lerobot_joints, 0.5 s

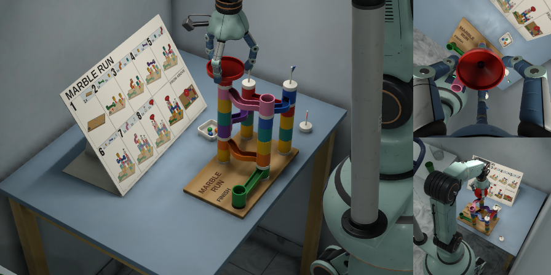R joints -7 -1 120 1 53 82, 353 52 306, 0 3 -100, 26 -96 -3, 84, tips 0 -54 146, 42 23 146, -42 23 147. Torso joints 272. Base. Camera -413 1120 1202, 47 -60 -65, -80 -61 -1
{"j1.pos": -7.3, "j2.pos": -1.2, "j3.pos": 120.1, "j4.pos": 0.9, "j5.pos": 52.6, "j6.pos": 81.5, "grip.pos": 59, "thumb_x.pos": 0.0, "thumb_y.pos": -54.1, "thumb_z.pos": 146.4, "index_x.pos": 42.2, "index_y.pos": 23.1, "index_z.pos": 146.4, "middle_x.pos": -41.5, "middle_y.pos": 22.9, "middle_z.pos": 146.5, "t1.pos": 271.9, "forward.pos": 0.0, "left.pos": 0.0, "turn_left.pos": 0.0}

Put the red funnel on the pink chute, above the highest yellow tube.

{"j1.pos": -7.3, "j2.pos": -1.3, "j3.pos": 120.1, "j4.pos": 0.9, "j5.pos": 52.7, "j6.pos": 81.5, "grip.pos": 77, "thumb_x.pos": 0.0, "thumb_y.pos": -66.1, "thumb_z.pos": 146.4, "index_x.pos": 55.0, "index_y.pos": 30.8, "index_z.pos": 146.8, "middle_x.pos": -54.9, "middle_y.pos": 30.8, "middle_z.pos": 147.0, "t1.pos": 271.8, "forward.pos": -0.2, "left.pos": -0.1, "turn_left.pos": 0.0}
